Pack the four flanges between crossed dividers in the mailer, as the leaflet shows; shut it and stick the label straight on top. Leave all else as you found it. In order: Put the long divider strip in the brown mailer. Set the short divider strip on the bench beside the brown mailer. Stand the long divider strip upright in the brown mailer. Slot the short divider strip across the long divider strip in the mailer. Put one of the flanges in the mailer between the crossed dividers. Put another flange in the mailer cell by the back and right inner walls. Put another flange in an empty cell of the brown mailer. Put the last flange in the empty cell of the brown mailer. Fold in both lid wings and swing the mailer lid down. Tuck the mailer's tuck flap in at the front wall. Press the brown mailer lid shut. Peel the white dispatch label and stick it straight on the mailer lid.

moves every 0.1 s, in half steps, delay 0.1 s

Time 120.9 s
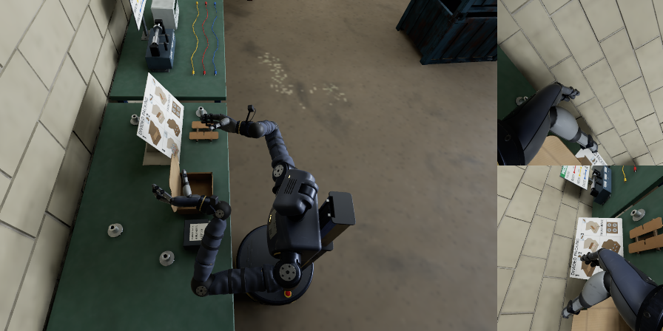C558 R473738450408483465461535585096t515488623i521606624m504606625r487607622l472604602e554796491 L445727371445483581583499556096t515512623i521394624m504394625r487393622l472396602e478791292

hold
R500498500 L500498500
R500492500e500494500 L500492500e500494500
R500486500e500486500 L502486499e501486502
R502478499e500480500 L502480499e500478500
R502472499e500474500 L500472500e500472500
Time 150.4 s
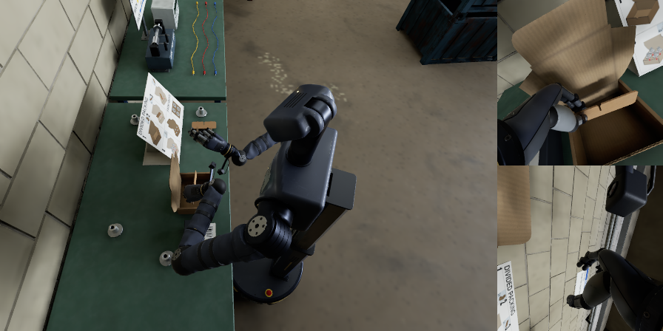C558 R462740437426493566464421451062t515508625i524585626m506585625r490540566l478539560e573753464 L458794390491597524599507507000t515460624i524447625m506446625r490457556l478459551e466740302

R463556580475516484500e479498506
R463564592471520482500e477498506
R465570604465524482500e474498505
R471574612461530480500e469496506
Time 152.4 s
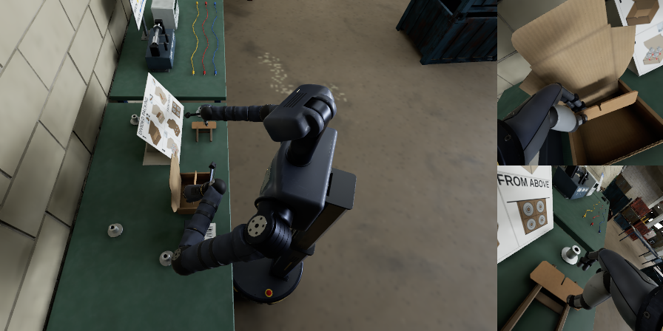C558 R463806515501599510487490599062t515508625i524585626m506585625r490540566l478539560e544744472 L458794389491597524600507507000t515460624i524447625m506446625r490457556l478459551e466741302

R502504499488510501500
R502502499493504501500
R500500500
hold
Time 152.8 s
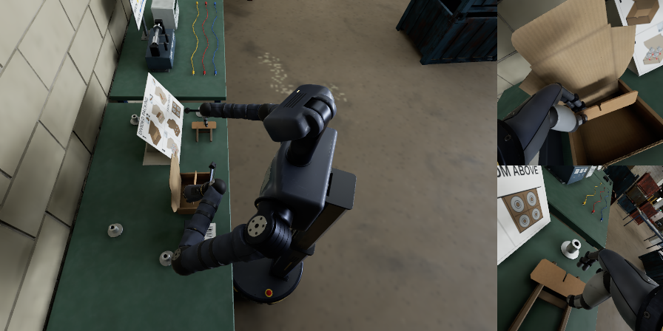C558 R464808515500600500495500600062t515508625i524585626m506585625r490540566l478539560e543743472 L458794389491597524600507507000t515460624i524447625m506446625r490457556l478459551e466741302

hold
hold
R502518499 L500514500501494494500
R502538499 L500532500501490489500
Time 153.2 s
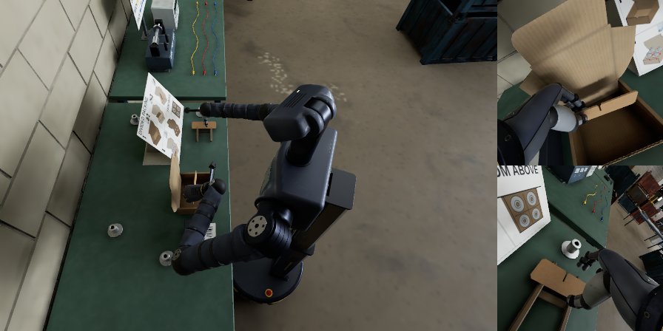C558 R464809515500600500495500600062t515508625i524585626m506585625r490540566l478539560e542743472 L458795390492597524599506509000t515460624i524447625m506446625r490457556l478459551e467741302

R500544497 L500550500503490490500
R499536498 L499560498e517516505
R500526500 L499558498e512512506
R500516500 L500548500500500500500
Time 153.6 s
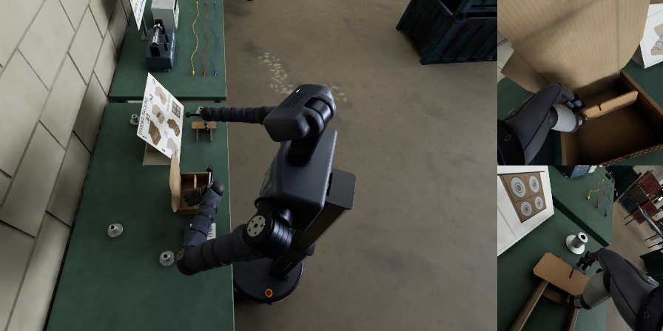C558 R464817515500600500495500600062t515508625i524585626m506585625r490540566l478539560e540745469 L458807389496597525599501513000t515460624i524447625m506446625r490457556l478459551e470744303

R499508498 L503532500
L501518502
hold
hold
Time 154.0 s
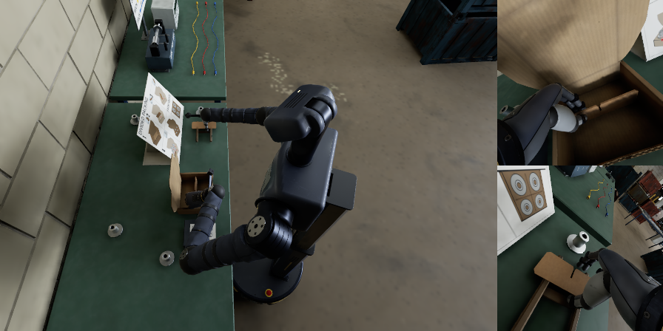C558 R463817515500600499495501600062t514508625i524585626m506585625r490540566l478539560e540745469 L458811390496597525599501513000t515460624i524447625m506446625r490457556l478459551e471746304

hold
Rt501503500i500497500m500496500 Lt501490497i499505498m500504498
Rt501509500i500496500m500495500 Lt500497499i500502499m500501499
Rt501504500m500495500 Lt500501500i500499500m500499500
Rt501504500i500496500m500495500 Lt500502500i500498500m500498500
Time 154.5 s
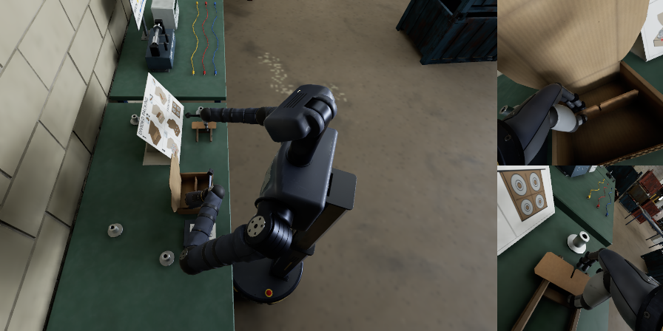C558 R463817514500600499495501600057t514509625i524582626m506581625r490540566l478539560e540745469 L458811390496597525599501513000t515461624i524447625m506445625r490457556l478459551e471746304

Rt501504500i500495500m500496500 Lt500503500i500497500m500497500
Rt501504500 Lt500504500i500496500m500496500
L500500500t500508500i500491500m500492500r500502503l500501502
Rt501505500 Lr500503504l501502505
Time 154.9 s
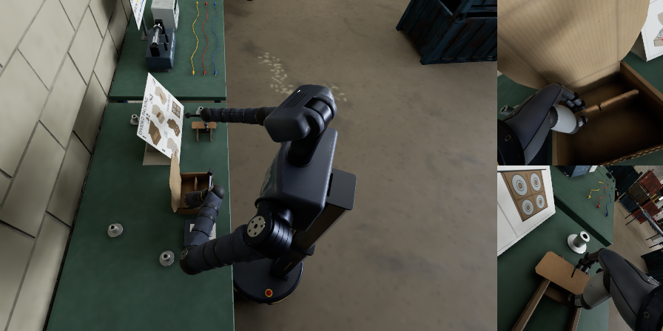C558 R463817514500600499495501600051t514511625i524577626m506577625r490540566l478539560e540745469 L458812390496597525599501513007t515465624i524443625m506442625r490457556l478459551e471746304

Lr500501505l500501504
Lr500501503
Rt501506500 Li500499500r500500502l500500502
Lr500500502
